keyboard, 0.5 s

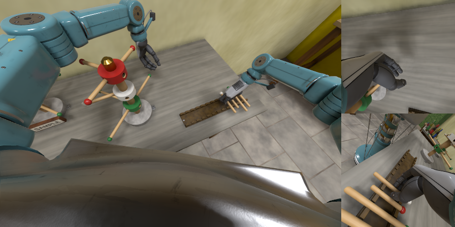R 316 543 332, 10 99 4, -91 11 -40, 16, tips 15 31 124, 21 63 125, 4 62 125. L -75 425 473, 65 70 -30, 66 -71 -22, 20, tips 15 -29 124, 21 -64 126, 4 -64 125. Base. Head 8 65. Camera 573, 0 91 42, 100 0 0

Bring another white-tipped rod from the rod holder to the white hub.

R> r6 x16 thumb 0 2 0 index 0 -5 0 middle 0 -1 0 L> d33 r61 s27 k2 e16 l5 x1
